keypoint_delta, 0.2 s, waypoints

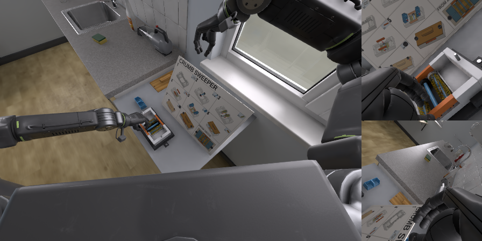R 77 270 411, 0 100 0, -71 0 71, 14, tips 13 26 104, 20 52 105, 5 53 105, -9 34 55, -18 33 50. L -190 575 266, 0 100 0, -78 0 -63, 18, tips 12 -24 104, 20 -55 105, 6 -54 105, -9 -34 55, -18 -33 50. Base. Head -5 62. Camera 651, 0 88 47, 100 0 0

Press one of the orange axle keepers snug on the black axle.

R500500500503500497497500504t500501500m499500500r500500499l500500500 L501506499495499499502499505t500500500i500499500m500500500r500500500l500500500 B500500500
